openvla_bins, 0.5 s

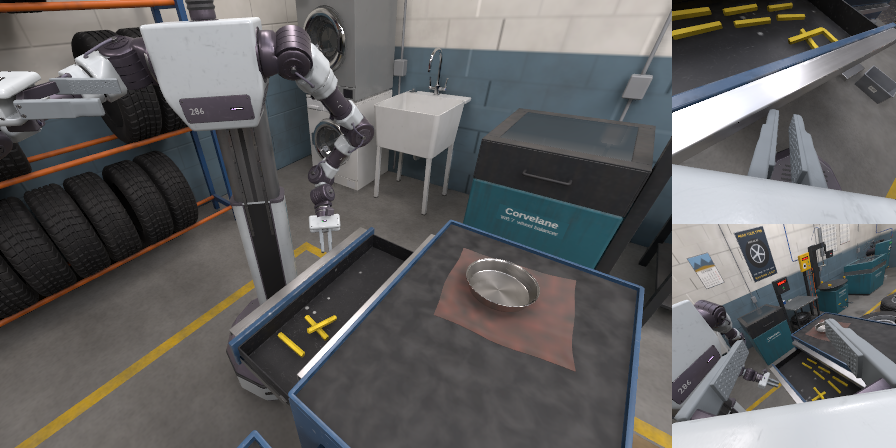R -356 -195 473, 95 -14 28, 31 59 -75, 104. L -32 103 1093, 8 94 -34, -100 7 -4, 15. Camera 768, -4 -82 -58

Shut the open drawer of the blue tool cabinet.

128 128 128 128 128 128 255 188 156 84 128 128 128 42
